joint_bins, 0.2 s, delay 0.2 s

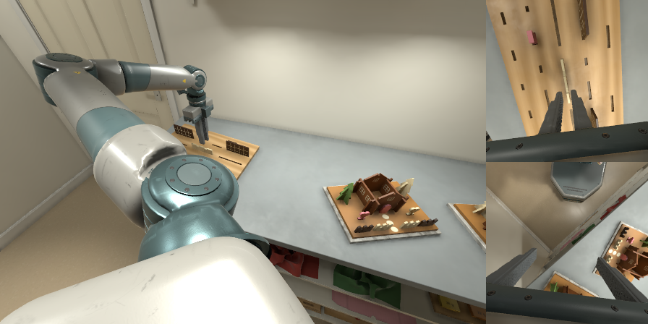R joints 104 17 -84 89 -77 100 -106, 600 -25 300, 0 0 -100, 0 100 0, 128. L joints 76 121 -92 98 -84 75 108, 173 785 91, 0 -1 -100, 75 66 0, 18. Torso joints 754. Base. Head 69 43. Camera 83 81 604, 26 68 -68, 93 -36 0

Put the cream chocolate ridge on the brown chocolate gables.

128 128 128 128 128 128 128 255 128 128 128 128 128 128 127 35 128 128 128 128 128 128
